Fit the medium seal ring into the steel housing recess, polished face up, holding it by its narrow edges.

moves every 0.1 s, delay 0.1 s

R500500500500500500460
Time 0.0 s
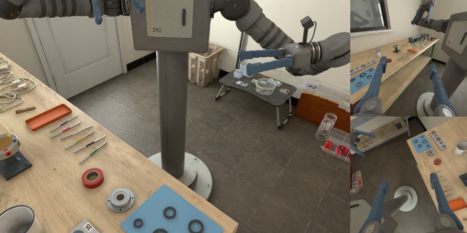C539 R461565440539580454419507442124e368559457 L551590417402517505508517598124e629624483

R502503493500501500460
R506508483500502500460
R511514468500503500460
R515520455499504501460
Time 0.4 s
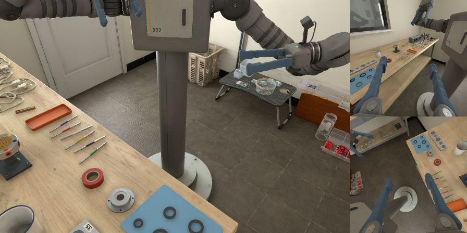C539 R462566437538580454418507444086e368560456 L551590417402517505508517598124e629624483

R518524447499504501460
R519527443499505501460
R519528443499505500460
R519528443498506500500
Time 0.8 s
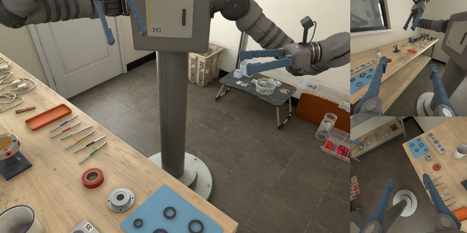C539 R469574419535581452415506448084e373564451 L551590417402517505508517598124e629624483

R519529443498506500500
R519529443498506501460e523519480
R519530443498506501469
R519531444498505501500
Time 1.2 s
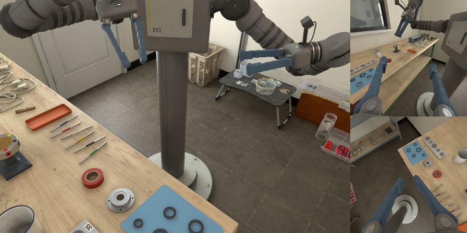C539 R475584399531580449412505454025e380569444 L551589417402517505508517598124e629624482

R518532444498505500500
R518533445498505500500
R518534446498506500500e526513485
R518535446498506501500e526509486
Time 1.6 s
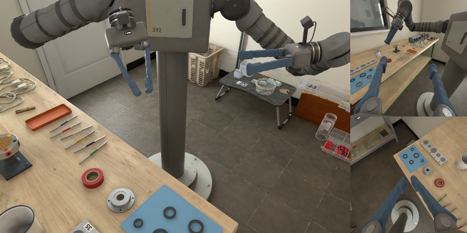C539 R482596380527580447409504459014e389575438 L551589417402517505508517598124e629624482

R518536447498506501500e526505487
R518537448498505500500e528506487
R517539449498505500500e529504488
R516540450498505500500e531506488
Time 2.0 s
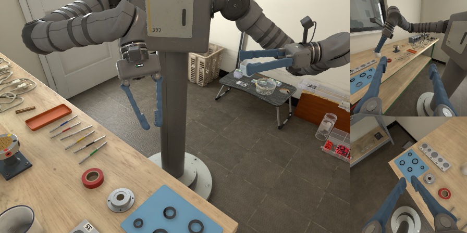C539 R488608361523580445406502465014e399577433 L551589417402517505508517598124e629624482

R516542451498506500500e534510489
R516544453498506500500e536510489
R515547455498505500500e539514491
R514548457498505501500e540513492
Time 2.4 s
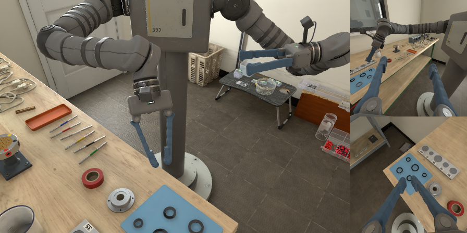C539 R494624345518580443404501471014e411580429 L551589417402517505508517598124e629624482

R513548462498505501500e540515494
R511547467498505500500e539518496
R509541474499504500500
R506533481499503500500
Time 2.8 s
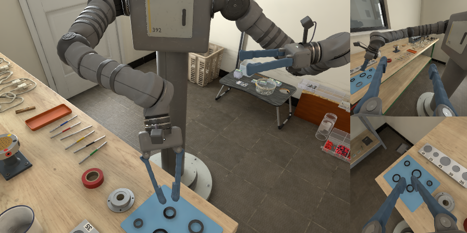C539 R498640332514579441403500477014e425585426 L551589417402517505508517598124e629624482

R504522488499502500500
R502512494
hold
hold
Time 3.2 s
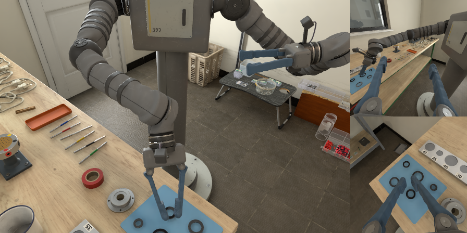C539 R499648328513579440402500479014e433589426 L551589417402517505508517598124e629624483

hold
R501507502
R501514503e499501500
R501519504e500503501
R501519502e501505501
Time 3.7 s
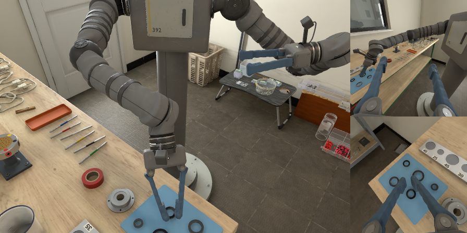C539 R499649328513579440402500479014e433590426 L551589417402517505508517598124e629624483

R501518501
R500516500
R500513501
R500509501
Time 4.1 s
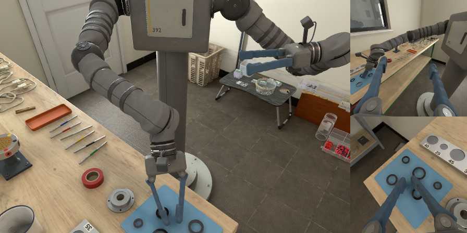C539 R500656329513579440402500479014e434592427 L551590417402517505508517598124e629624483

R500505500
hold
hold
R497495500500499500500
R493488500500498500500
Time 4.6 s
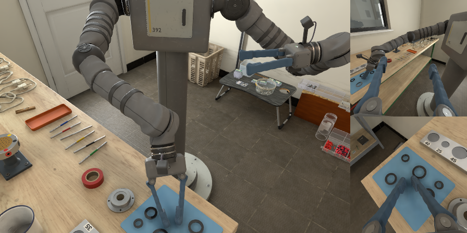C539 R500658329513579440402500479014e434594427 L551589418402517505508517598124e629624483

R484484499500497500500
R477486499500496500500
R474494499
R476502500500497500500
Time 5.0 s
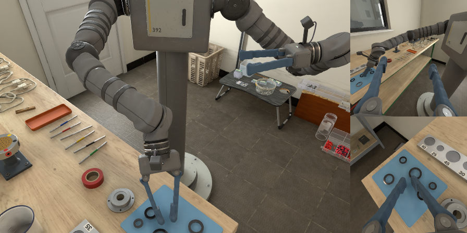C539 R495654329514579440403500476014e428591427 L551589417402517505508517598124e629624483

R482509500
R488513500500498500500
R494512500
R498510500
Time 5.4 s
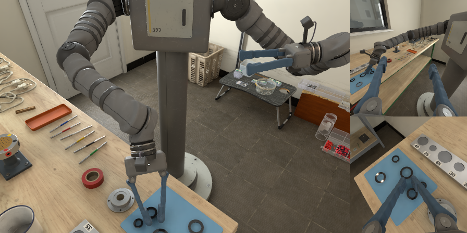C539 R488656328516579441404500473014e422593428 L551589417402517505508517598124e629624483

R499506500
hold
hold
R499502504500502500500
